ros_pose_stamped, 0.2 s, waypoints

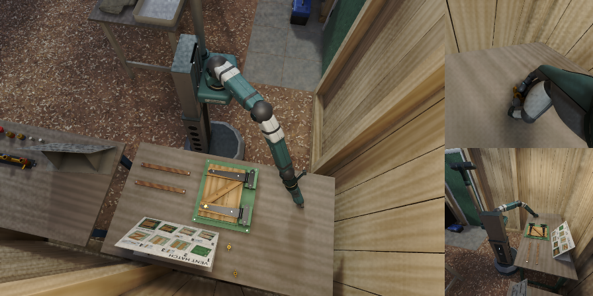R 593 -513 840, 33 11 -94, 32 -95 0, 10, tips 18 29 106, 17 65 108, 6 44 74. Base. Camera 208 -823 2198, -6 38 -92, 99 14 -1
pose: {position: {x: 0.5927, y: -0.5135, z: 0.8402}, orientation: {x: -0.971, y: -0.160, z: -0.177, w: 0.028}}
gripper: {position: 0.0101}
thumb: {thumb_x: 0.0176, thumb_y: 0.0291, thumb_z: 0.1061}
index: {index_x: 0.0175, index_y: 0.0648, index_z: 0.1078}
middle: {middle_x: 0.0062, middle_y: 0.0436, middle_z: 0.0739}
base: {forward: 0.0000, left: 0.0000, turn_left: 0.000}

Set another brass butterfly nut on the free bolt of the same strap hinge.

pose: {position: {x: 0.5927, y: -0.5136, z: 0.8348}, orientation: {x: -0.971, y: -0.159, z: -0.176, w: 0.028}}
gripper: {position: 0.0109}
thumb: {thumb_x: 0.0178, thumb_y: 0.0294, thumb_z: 0.1061}
index: {index_x: 0.0175, index_y: 0.0653, index_z: 0.1077}
middle: {middle_x: 0.0062, middle_y: 0.0437, middle_z: 0.0737}
base: {forward: 0.0007, left: 0.0000, turn_left: 0.000}
